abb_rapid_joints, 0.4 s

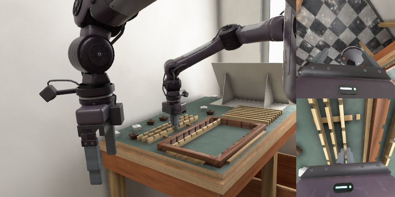R joints 87 42 -115 62 -64 10 42, 567 -368 46, 0 0 -100, -94 34 0, 7. L joints 135 57 -142 99 -75 21 142, 477 373 236, -1 0 -100, 30 -95 0, 110. Torso joints 769. Base. Camera 202 769 462, 39 -89 -22, -92 -38 -8
T_ROB_R: MoveAbsJ [86.6,42.4,-114.9,61.7,-64.5,10.2,42.1], vmax, fine, tool0;
T_ROB_R: g_MoveTo 7.1;
T_ROB_L: MoveAbsJ [134.8,56.7,-141.7,99.1,-74.6,20.5,142.2], vmax, fine, tool0;
T_ROB_L: g_MoveTo 110.0;
Set_torso [768.9];
Set_base [0.0,0.0,0.0];

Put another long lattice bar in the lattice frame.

T_ROB_R: MoveAbsJ [90.3,44.7,-113.7,65.5,-68.3,9.6,42.7], vmax, fine, tool0;
T_ROB_R: g_MoveTo 0.1;
T_ROB_L: MoveAbsJ [134.9,56.8,-141.7,99.2,-74.6,20.5,142.2], vmax, fine, tool0;
